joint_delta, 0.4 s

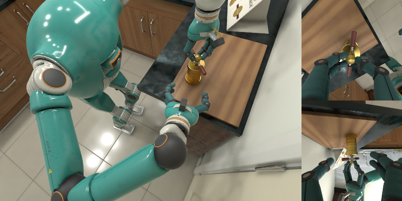R joints 72 68 -21 106 124 -67 -137, 498 -96 959, -3 89 -45, -100 -4 -1, 88, tips 0 -53 145, 12 52 147, -12 52 146. L joints 136 51 -77 94 -69 97 -64, 493 42 981, 1 -1 -100, -75 -67 -1, 15, tips 0 16 145, 12 -17 146, -12 -16 146. Torso joints 344. Base. Camera 519 -351 1407, -25 38 -89, 93 36 -11

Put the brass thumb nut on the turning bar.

R501501501500501499500499t500500500i500500500m500500501 L459491558500472536029485t500484493i500514495m500512495 B500500500
